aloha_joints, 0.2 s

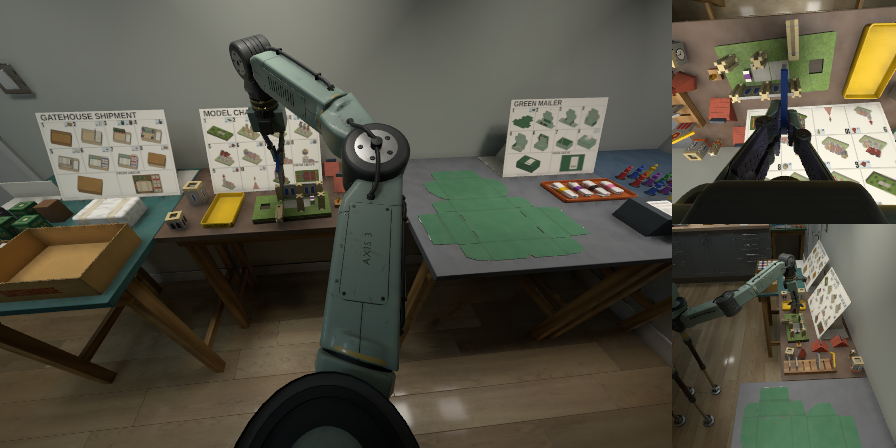R joints 22 114 -86 60 100 -96 -137, 877 107 1044, 22 -2 -98, 6 100 -1, 6. Torso joints 610. Base. Head -5 43. Camera 239 -7 1346, 73 -7 -68, -9 -100 0
[0.386, 1.992, -1.499, 1.047, 1.748, -1.680, -2.393, 0.05, 0.610, 0.000, 0.000, 0.000, -0.089, 0.746]

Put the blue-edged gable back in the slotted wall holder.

[0.427, 1.991, -1.490, 1.061, 1.705, -1.710, -2.258, 0.00, 0.611, 0.000, 0.000, 0.000, -0.089, 0.746]
